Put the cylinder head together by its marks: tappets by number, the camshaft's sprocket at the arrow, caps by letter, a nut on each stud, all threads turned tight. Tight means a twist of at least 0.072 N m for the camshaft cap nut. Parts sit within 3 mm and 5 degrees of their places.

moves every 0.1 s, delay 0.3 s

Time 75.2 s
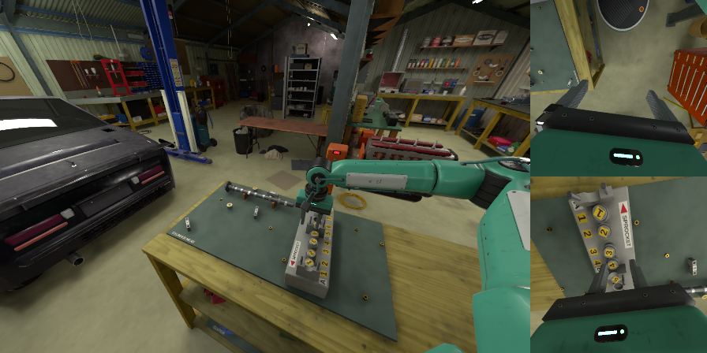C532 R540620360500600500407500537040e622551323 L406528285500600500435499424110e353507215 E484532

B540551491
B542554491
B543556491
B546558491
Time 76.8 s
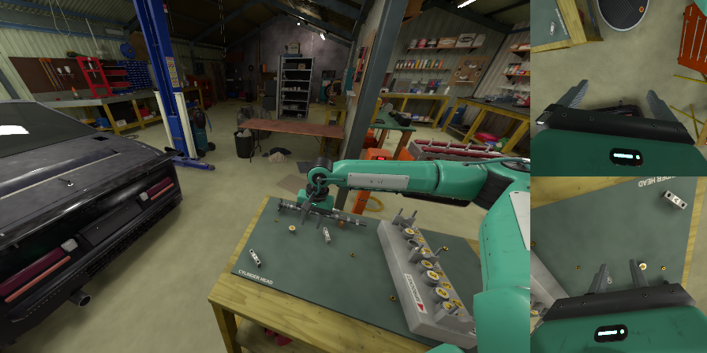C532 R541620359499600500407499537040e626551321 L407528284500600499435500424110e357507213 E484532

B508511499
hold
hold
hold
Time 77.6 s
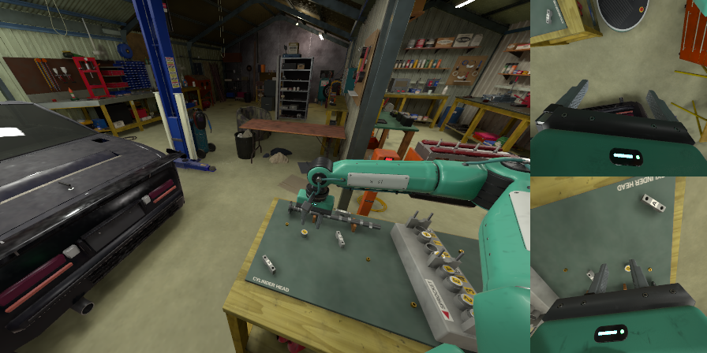C532 R541620359499600500407499537040e625551322 L407528284500600500435500424110e356507214 E484532

hold
hold
hold
hold
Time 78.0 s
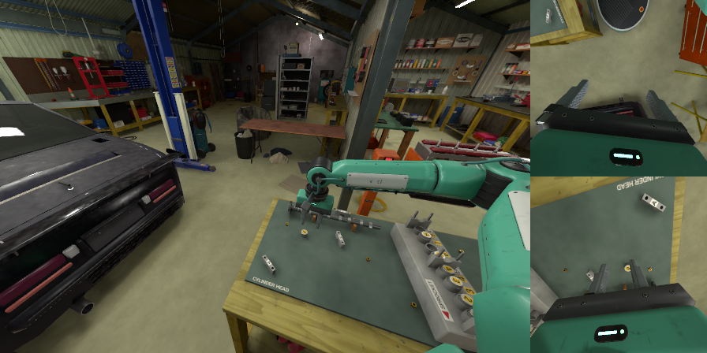C532 R541620360500600500407500537040e625551321 L407528284500600499435500424110e357507214 E484532

E491501
E467504
E433509
E399514
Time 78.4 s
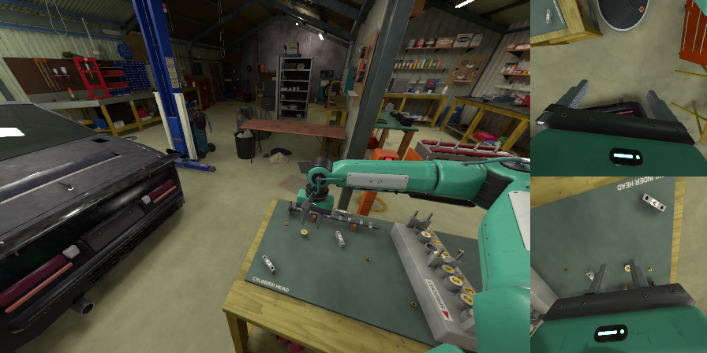C532 R541620360499600500407500537040e625551322 L407528284500600500435500424110e356507214 E484532

E375517
E366518
E374517
E398514
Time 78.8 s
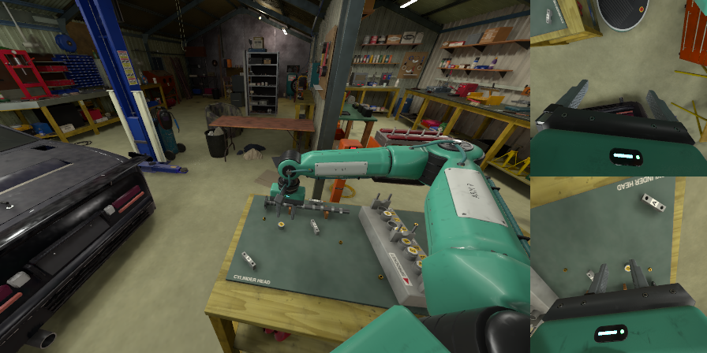C534 R511620365500600500401500516040e602550346 L396527263500600500453500412110e362506184 E472533

E433509
hold
hold
hold
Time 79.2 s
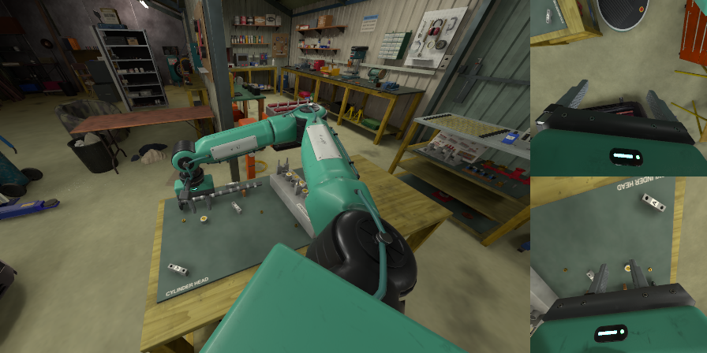C538 R439618352500600500407500464040e527549382 L392526206500600500505500400110e403504120 E441537

hold
hold
hold
R499496501500502500500
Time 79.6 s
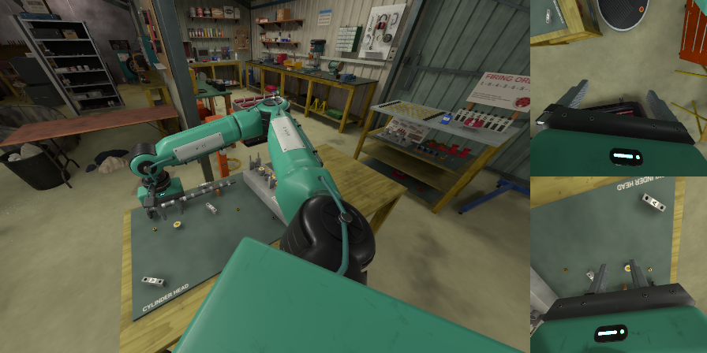C539 R424618344500600500412500453040e508548384 L395525193500600500517500401110e417504109 E434538

R497493504500505500500
R492495510500511500500
R488500515500516500505
R486506519500519500500
R485511520500519500500
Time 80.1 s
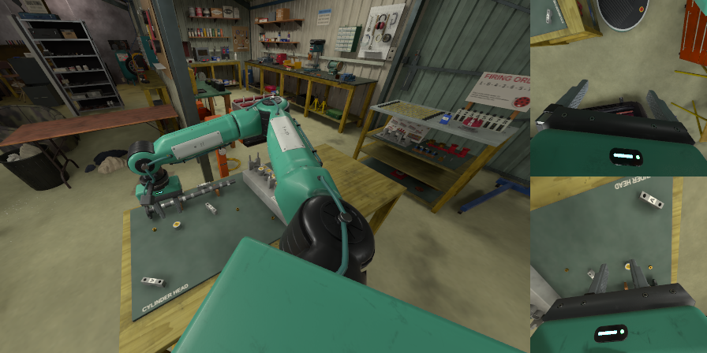C539 R423616345500600499410500457040e507548384 L395525193500600500517500401110e417504109 E434538

R484515520500519500500
R485518518501519500500
R486520517501519501500
R487523516500519501500e488507498
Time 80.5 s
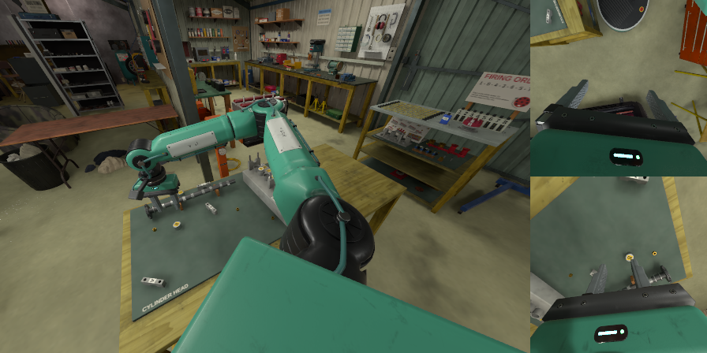C539 R417620353500600499402500483045e505549383 L395525193500600500517500401110e417504109 E434538

R489525515500519500500e486506497
R490527513500519500500
R492530510501519501500
R494530508501518501500
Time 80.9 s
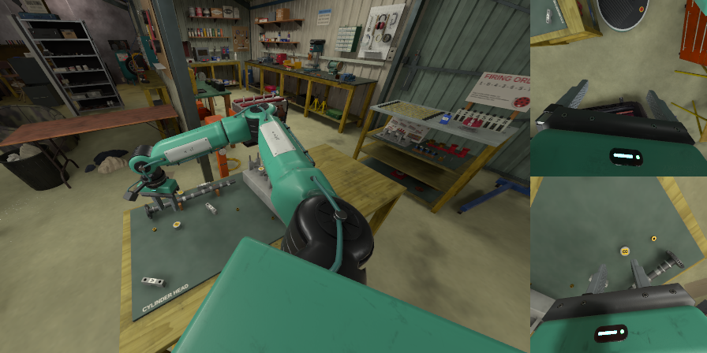C539 R411628360500600500400500507045e500552383 L396525193500600500517500401110e417504109 E434538

R497531505500515500500
R498528502500510500500
R500520501500505501500
R501511500
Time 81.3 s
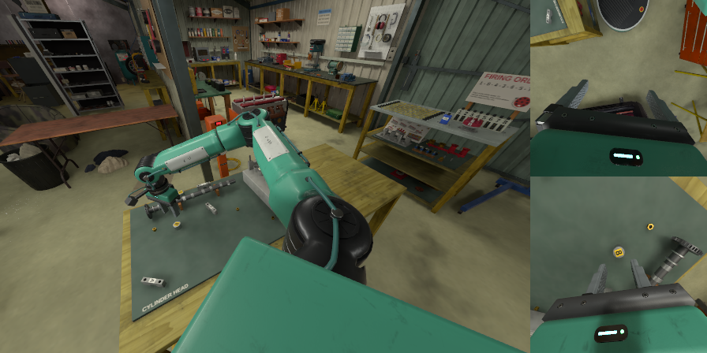C539 R407642365500600500407500537045e495556382 L396525193500600500517500401110e417504109 E434538

R501505500
R501502499
hold
hold
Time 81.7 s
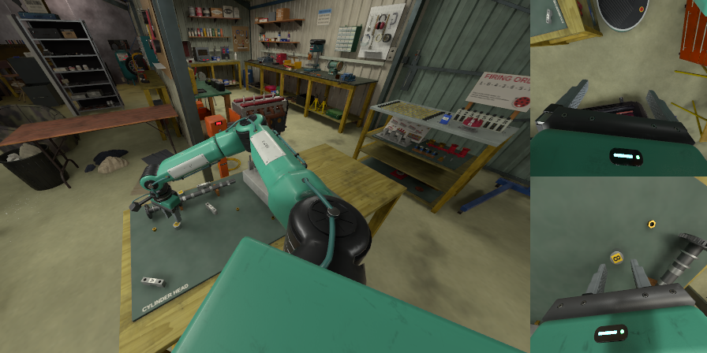C539 R407649365500600500410500543045e493561381 L396525193500600500517500401110e417504109 E434538

hold
R501499500
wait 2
R501504499
R501510498
R502515497
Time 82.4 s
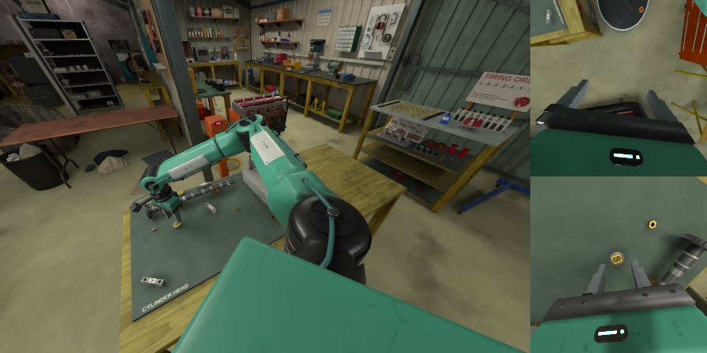C539 R407650365500600500410500543045e493561381 L396525193500600500517500401110e417504109 E434538

R502518497
R502515498
R501510499
R501504499
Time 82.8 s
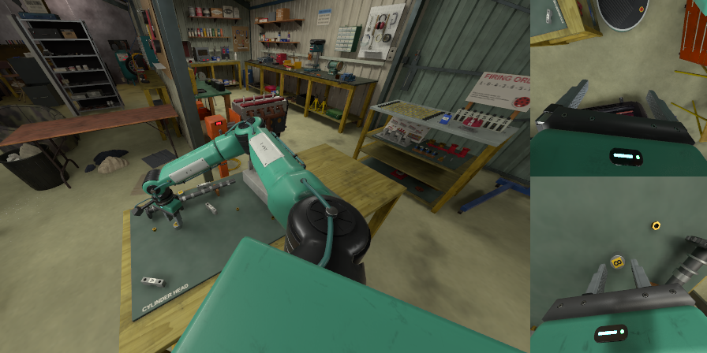C539 R407655365500600500410500543045e492563381 L396525193500600500517500401110e417504109 E434538

hold
hold
R501499500500500500460
R501499500500500500460
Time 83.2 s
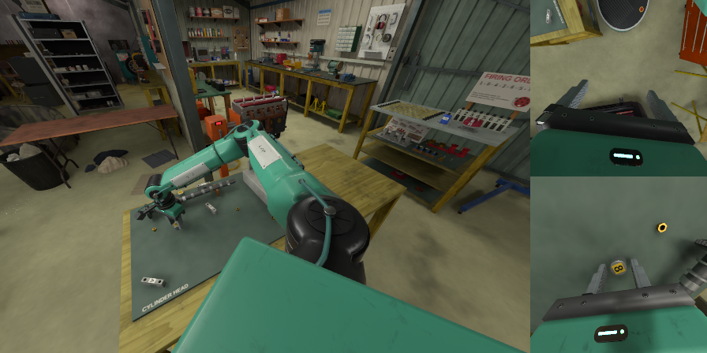C539 R407659364500600500410500543045e491565380 L396525193500600500517500401110e417504109 E434538

R501499500500500500465
hold
hold
hold
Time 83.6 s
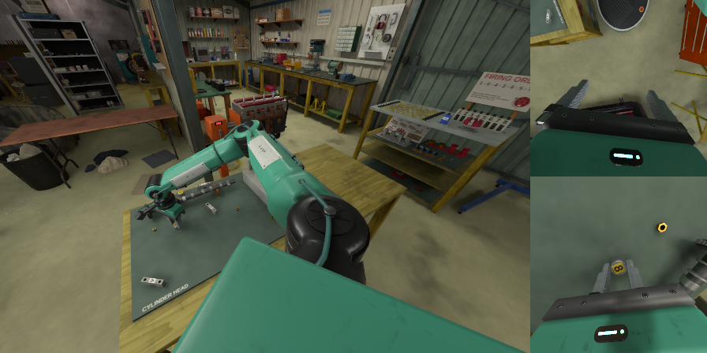C539 R407659365500600500410500543029e491565380 L396525193500600500517500401110e417504109 E434538

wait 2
R501492499e496494499
R501484500501501500500
R504472503500504500500
R509464507500508500500
R513461511500514500500
R518465515500518500500
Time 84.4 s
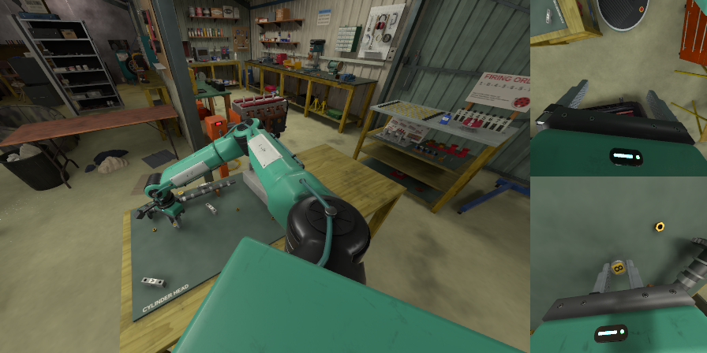C539 R407657365500600500410500543029e491563380 L396526193500600500517500401110e417504109 E434538

R521470518500519499500
R522472520500519499500
R523474522500520500500
R525476523500519500500
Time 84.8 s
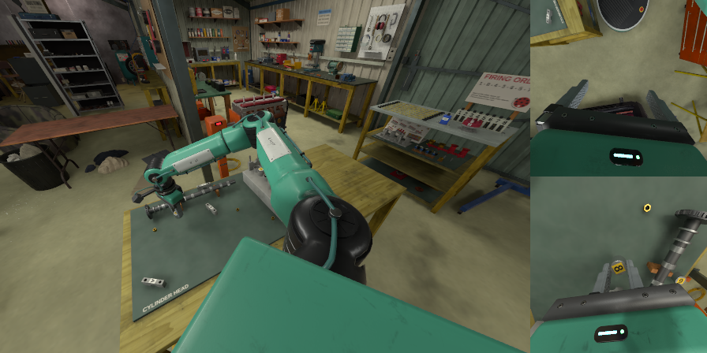C539 R412642369500600500419499559029e500558383 L396526193500600500517500401110e417504109 E434538

R528477525500519500500
R529478526500520500500
R529480527500520500500e528494500
R529482527500519500500
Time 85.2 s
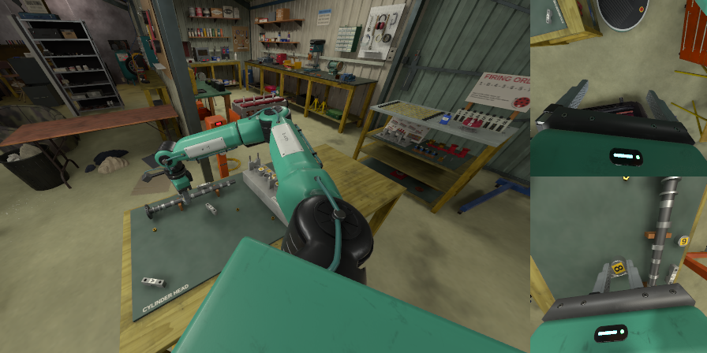C539 R422632378500600500439500579029e512555385 L395526193500600500517500401110e417504109 E434538

R530482528500519500500
R530483528500519500500
R531485529500520500500
R531486528501519499500
